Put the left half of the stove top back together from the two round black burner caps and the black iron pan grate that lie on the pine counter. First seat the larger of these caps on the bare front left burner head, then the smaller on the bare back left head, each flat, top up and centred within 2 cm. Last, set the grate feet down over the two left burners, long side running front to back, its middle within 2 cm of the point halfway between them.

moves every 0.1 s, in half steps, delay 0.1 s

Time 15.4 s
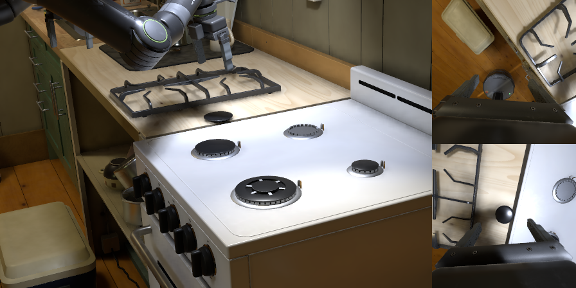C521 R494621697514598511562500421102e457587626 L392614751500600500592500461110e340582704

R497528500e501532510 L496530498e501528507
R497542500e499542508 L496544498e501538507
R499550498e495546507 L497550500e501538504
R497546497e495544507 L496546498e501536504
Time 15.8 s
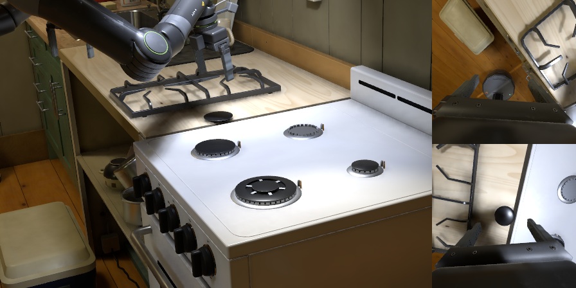C521 R494629697514598511561500421102e457593627 L392622751500600500592500461110e340588704

R496538498e498540507 L496540498e501534504
R496534498e499538508 L497536497e502532506
R496534498e499538508 L497536497e502532506
R496532498e499538508 L497534497e502532506
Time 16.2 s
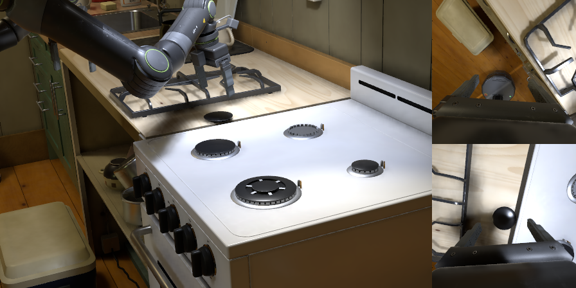C521 R494638697514598511562500421102e457602626 L392632751500600500592500461110e340597703

R497524500e502534509 L496524498e502530509
R499510498e502518509 L496510498e502516509
hold
hold
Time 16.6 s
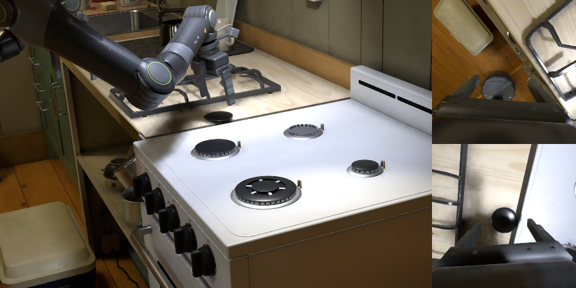C521 R494643697514598511562500421102e457609627 L392637751500600500592500461110e341604704

hold
hold
R496512498500500500491
R496526498
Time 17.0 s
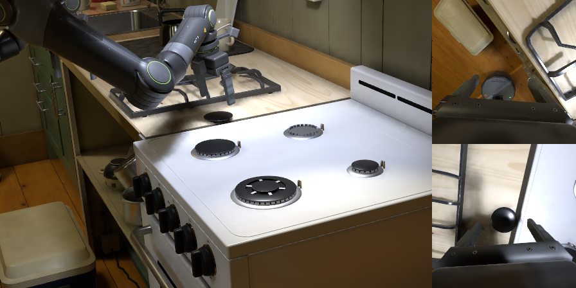C521 R494643697514598511562500421102e457609627 L392636751500600500592500461110e340604704

R496538498
R496542498
R497536497
R496526498
